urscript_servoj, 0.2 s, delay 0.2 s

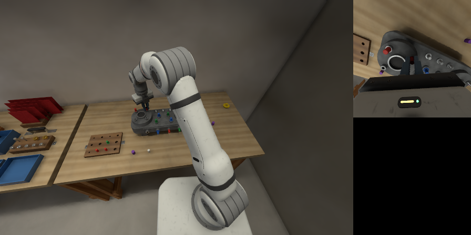R joints -31 38 87 0 56 -4, 574 310 159, 0 0 -100, 57 -82 0, 10. Torso joints 557. Base. Head -3 49. Camera 0 146 725, 65 -3 -76, -5 -100 0
servoj([-0.5442, 0.6591, 1.5148, -0.0052, 0.9691, -0.0652])
rq_move(231)
set_torso([0.557])
set_base([0.000, 0.000, 0.0000])
set_head([-0.0513, 0.8623])

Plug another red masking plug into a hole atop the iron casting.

servoj([-0.5443, 0.6545, 1.5138, -0.0054, 0.9761, -0.0643])
rq_move(196)
set_base([0.000, 0.000, 0.0004])
